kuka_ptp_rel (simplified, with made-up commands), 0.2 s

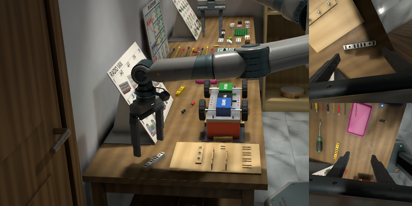R joints 111 63 -89 117 108 -103 -23, 489 -351 267, 0 0 -100, -98 18 0, 65. L joints 90 32 -98 48 96 -84 -18, 786 385 68, 0 0 -100, 55 84 0, 127. Torso joints 607. Base. Camera 718 1789 760, 3 -93 -36, -100 -1 -6

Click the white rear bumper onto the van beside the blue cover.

L: PTP_REL {A1 -1.52, A2 -0.03, A3 0.14, A4 -0.24, A5 -0.46, A6 1.28, A7 0.34}
